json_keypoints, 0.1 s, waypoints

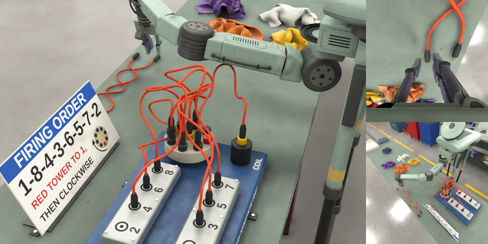R 863 -179 61, 1 -33 -94, 100 1 1, 28. Base. Camera 22 1333 911, 35 -74 -57, -90 -43 0
{"arm": {"points": [861.9, -139.6, 174.1, 839.4, -179.3, 60.6, 887.5, -178.6, 60.9]}, "base": [0.0, 0.0, 0.000]}

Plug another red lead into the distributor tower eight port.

{"arm": {"points": [862.8, -139.2, 139.3, 840.2, -181.1, 26.6, 888.3, -180.4, 26.9]}, "base": [0.0, -0.2, 0.000]}
